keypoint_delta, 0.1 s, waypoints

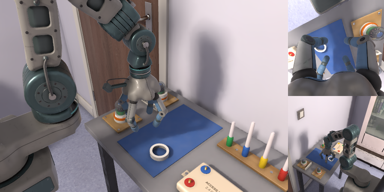R -26 497 604, 0 100 0, 47 0 88, 72, tips 0 -46 158, 46 0 158, 0 46 158, -45 0 157. Camera 591, -2 56 83, 100 4 0

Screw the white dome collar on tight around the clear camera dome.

R517513478516499488486500510t500500500i500500500m500500500r500500500
